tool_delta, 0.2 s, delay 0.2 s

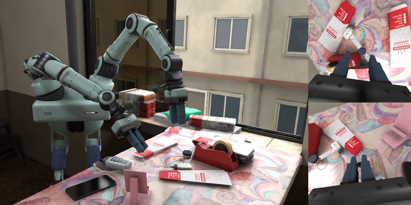R -36 394 917, 61 66 -44, -62 5 -78, 13. L 100 324 1022, 13 97 -21, -42 24 88, 45. Camera 485, 0 24 97, 100 -2 0

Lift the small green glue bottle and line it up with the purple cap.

R528516432526526505487 L513468554500476528500
